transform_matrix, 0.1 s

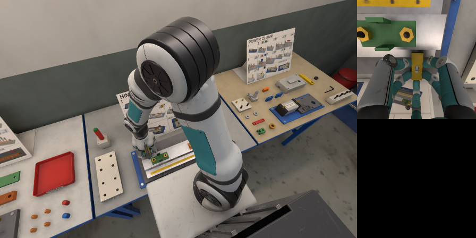R 379 176 67, 0 0 -100, 80 59 1, 36, tips 0 -29 146, 30 -6 146, 13 15 146, -17 23 145, -17 -6 146. Base. Head -23 55. Camera 7 159 818, 52 -23 -82, -40 -92 0
matrix: -0.594 0.804 0.004 0.379 0.804 0.594 0.005 0.176 0.001 0.006 -1.000 0.067; gripper: 0.036; thumb: 0.000 -0.029 0.146; index: 0.030 -0.006 0.146; middle: 0.013 0.015 0.146; ring: -0.017 0.023 0.145; little: -0.017 -0.006 0.146
base: 0.000 0.000 0.000
head: -0.409 0.968

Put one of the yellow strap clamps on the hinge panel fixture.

matrix: -0.594 0.804 0.000 0.378 0.804 0.594 0.004 0.176 0.003 0.003 -1.000 0.065; gripper: 0.039; thumb: 0.000 -0.031 0.146; index: 0.030 -0.008 0.146; middle: 0.014 0.017 0.146; ring: -0.018 0.025 0.145; little: -0.020 -0.007 0.146
